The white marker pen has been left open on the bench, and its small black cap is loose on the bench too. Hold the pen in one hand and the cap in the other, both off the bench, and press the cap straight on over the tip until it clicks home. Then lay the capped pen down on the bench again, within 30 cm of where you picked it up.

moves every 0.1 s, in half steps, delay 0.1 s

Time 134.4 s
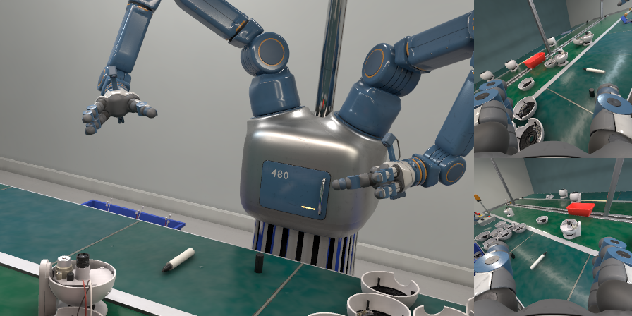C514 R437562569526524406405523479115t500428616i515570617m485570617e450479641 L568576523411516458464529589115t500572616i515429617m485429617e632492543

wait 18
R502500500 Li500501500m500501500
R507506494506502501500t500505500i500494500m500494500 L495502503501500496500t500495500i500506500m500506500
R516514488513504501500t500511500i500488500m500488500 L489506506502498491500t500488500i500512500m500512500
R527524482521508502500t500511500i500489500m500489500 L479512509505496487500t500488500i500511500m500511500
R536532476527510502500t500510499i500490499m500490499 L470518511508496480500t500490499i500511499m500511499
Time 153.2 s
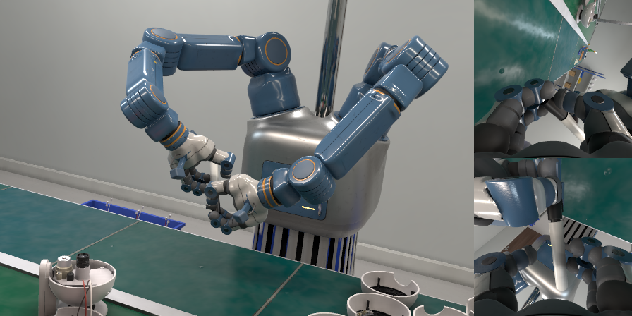C514 R495584537567571522428555543039t500469607i515530609m485530609e453524599 L496596521419547534448415492002t500512606i515493605m483484609e588516530

R504496501466500512500 L512498499499494488500
R504496501468502511500 L512496499499494488500
R504496501468502511500 L512496499499494488500
R504496501465500510500 L512498499499494488500
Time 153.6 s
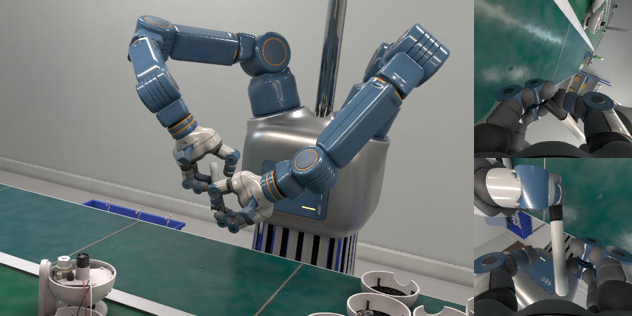C514 R496583537560580503423556530039t500469607i515530609m485530609e448517608 L498595521422554530441420490002t500512606i515493605m484484609e588510531

R504496501465500508500 L510496500499494488500
R504496501464500506500 L511498502501494487500
R504498501466500503500 L512498499501494487500t499492494i496500501m509516486
R504498501466500503500 L513498501501494487500
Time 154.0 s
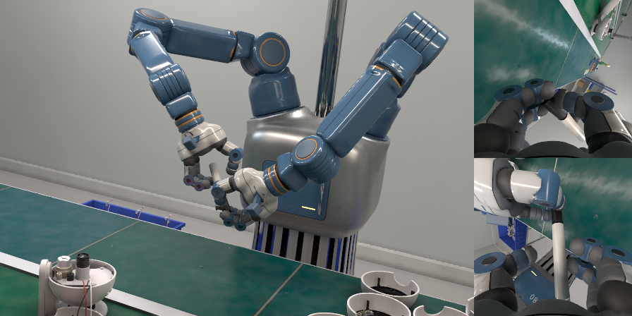C514 R497582537554582481419557514039t500469607i515530609m485530609e444514617 L501595521426562526434426487002t500512606i515493605m484484609e587504533

R504498501464500504500 L513496501501494487500
R504498501464500502500 L511496502503494487500
R506498501465498500500 L511498502503494487500
R506500499465498498500 L510498500501494487500
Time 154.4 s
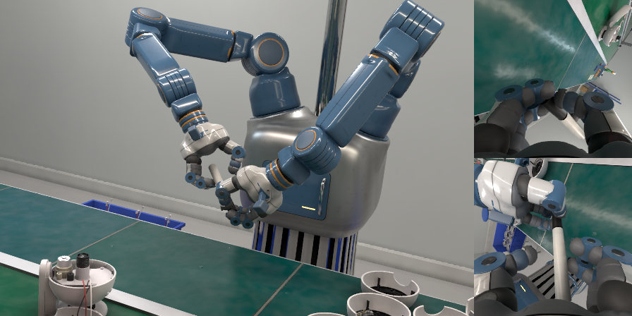C514 R497582537552575459417556499039t500469607i515530609m485530609e441514625 L503594521431568524428433483002t500513606i515493605m484484609e584499535

R507502494465500498500e490522529 L513498501503494487500
R507504496468500495500e494528520 L513496501504494489500
R507504496470500494500e492536526 L511496502502494491500
R505502497477500497500 L506498501502494491500
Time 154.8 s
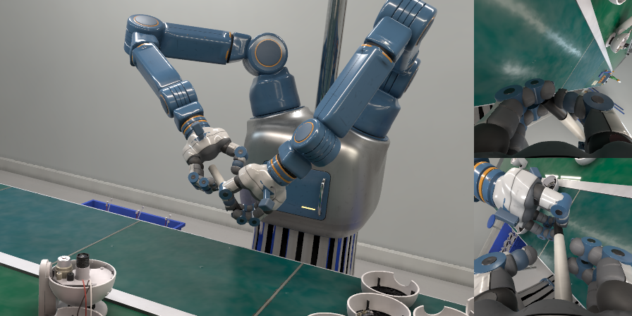C514 R499582536554561442419556483039t500469607i515530609m485530609e438519632 L506594521436574522423440478002t500513606i515493605m484484609e581494537

R504500499485500497500 L504500501
L502498502502500498500
hold
hold
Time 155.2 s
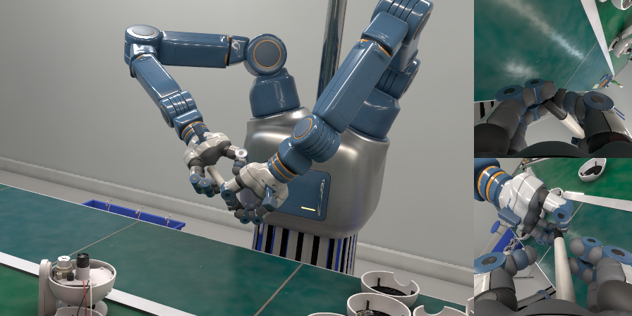C514 R500583535555552435420555477039t500469607i515530609m485530609e438525635 L507594521439576522421444475002t500513606i515493605m484484609e580492538

hold
Rt500502500i500498500m500497500
Rt500504500i500495500m500495500 Lt499492494i496499501m509516485
Lt499492494
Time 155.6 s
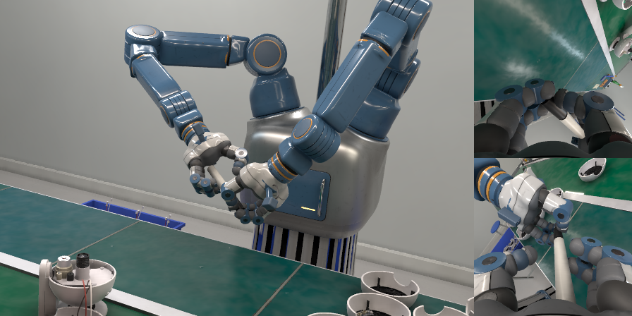C514 R500583535555553435420555477037t500469607i515529609m485529609e438525635 L507594521439576522421444475002t500513606i515493605m484484609e579492538

Rt500504500i500495500m500495500 Lt499492494
Rt500504500i500495500m500495500 Lt499491494
Rt500504501i500495500m500495500 Lt499491494
Rt500504501i500495500m500495500 Lt499491494
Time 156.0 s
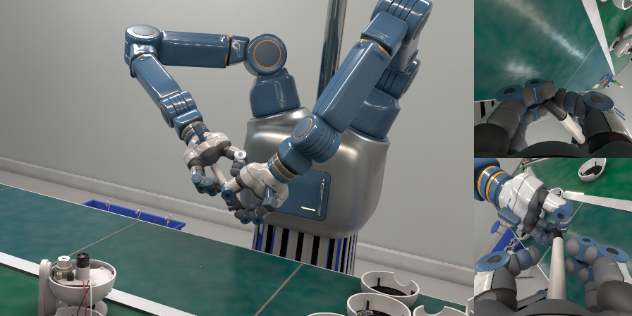C514 R500583535555553435420555477027t500474607i515523609m485523609e438525635 L507594521439576522421444475002t500513607i515493606m484484609e579492538

Rt500504500i500495500m500495500 Lt499491493
Rt500505500i500495500m500499500 Lt499491493
Rt500505500i500495500m500501500 Lt499491493
Rt500505500i500495500 Lt499491493
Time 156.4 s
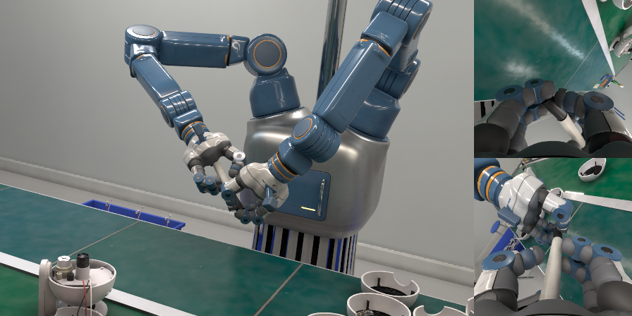C514 R500583535555553435420555477018t500479608i515518609m485520610e438525635 L507594521439576522421444475002t500513607i515493606m484484609e579492538

Rt500505500i500495500 Lt499491493
Rt500505500i500494502 Lt499491493
Rt500505500i500494502 Lt499491493
Rt500505500i500493501 Lt499491493
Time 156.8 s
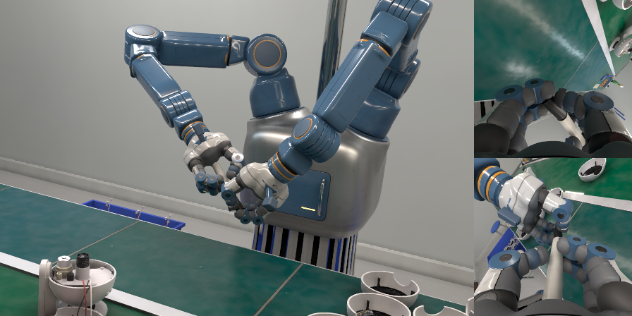C514 R500583535555553435420555477011t500484608i515513611m485522610e438525635 L507594521439576522421444475002t500513607i515493606m484484609e579492538

Rt500505500i500494500 Lt499491493
Ri500495499 Lt499491493
Rt500501499i500500499m500497499 Lt499491493
Rt500501497i500500498m500495497 Lt499491493
